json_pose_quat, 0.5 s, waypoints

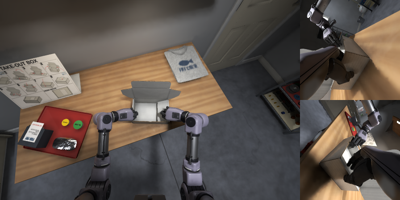R 412 -114 79, 50 13 -85, -5 99 12, 27, tips 15 27 125, 22 70 126, 5 67 125, -11 40 66, -27 38 59. L 419 117 40, 50 -23 -83, 14 97 -19, 3, tips 14 -39 122, 21 -58 124, 5 -57 125, -12 -44 56, -28 -40 51. Base. Head 0 69. Camera 217 0 808, 37 0 -93, 0 -100 0
{"right": {"position": [0.412, -0.114, 0.079], "rotation": [0.262, -0.008, 0.963, 0.066], "gripper": 0.027, "thumb": [0.015, 0.027, 0.125], "index": [0.022, 0.070, 0.126], "middle": [0.005, 0.067, 0.125], "ring": [-0.011, 0.040, 0.066], "little": [-0.027, 0.038, 0.059]}, "left": {"position": [0.419, 0.117, 0.040], "rotation": [0.265, 0.043, 0.957, -0.111], "gripper": 0.003, "thumb": [0.014, -0.039, 0.122], "index": [0.021, -0.058, 0.124], "middle": [0.005, -0.057, 0.125], "ring": [-0.012, -0.044, 0.056], "little": [-0.028, -0.040, 0.051]}, "base": [0.000, 0.000, 0.000], "head": [0.000, 1.198]}

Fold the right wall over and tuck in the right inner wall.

{"right": {"position": [0.409, -0.114, 0.049], "rotation": [0.260, -0.007, 0.964, 0.058], "gripper": 0.026, "index": [0.022, 0.066, 0.126], "middle": [0.005, 0.067, 0.126], "ring": [-0.012, 0.040, 0.065]}, "left": {"position": [0.413, 0.118, 0.022], "rotation": [0.257, 0.044, 0.960, -0.106], "gripper": 0.000, "thumb": [0.019, -0.068, 0.108], "index": [0.020, -0.044, 0.119], "middle": [0.005, -0.041, 0.116], "ring": [-0.012, -0.043, 0.056], "little": [-0.027, -0.040, 0.052]}, "head": [0.003, 1.199]}
